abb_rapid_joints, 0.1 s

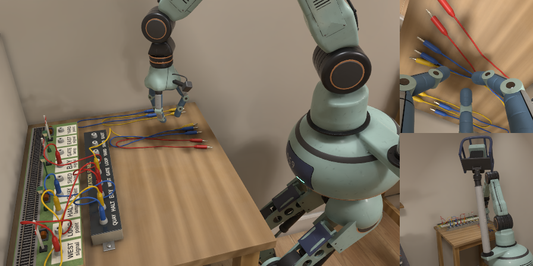R joints 19 15 113 5 43 -23, 392 -136 84, -1 1 -100, 100 2 -1, 30, tips 0 -34 147, 15 8 147, -15 8 147. Torso joints 193. Base. Camera 557 744 612, -24 -80 -55, -96 29 0
MoveAbsJ [18.6,14.6,112.6,5.1,43.5,-23.3], vmax, fine, tool0;
g_MoveTo 29.5;
Set_thumb [0.0,-34.0,146.7];
Set_index [14.9,8.4,146.9];
Set_middle [-15.1,8.2,146.7];
Set_torso [193.4];
Set_base [0.0,0.0,0.0];

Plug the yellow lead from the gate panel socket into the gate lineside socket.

MoveAbsJ [23.3,13.5,117.8,5.5,40.5,-33.9], vmax, fine, tool0;
g_MoveTo 29.9;
Set_thumb [0.0,-34.1,146.7];
Set_index [15.2,8.5,147.0];
Set_middle [-15.4,8.3,146.9];
Set_base [-0.1,0.0,0.0];
